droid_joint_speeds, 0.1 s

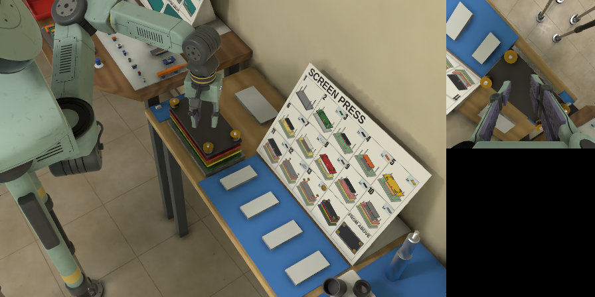R joints -70 109 70 128 63 93 73, 567 0 140, 0 0 -100, -71 71 0, 36. Torso joints 530. Camera 154 -799 1099, 32 55 -77, 86 -51 -1

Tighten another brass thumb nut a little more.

[-0.33, 0.00, 0.17, -0.30, 0.13, 0.00, -1.40, 0.70, 0.005]
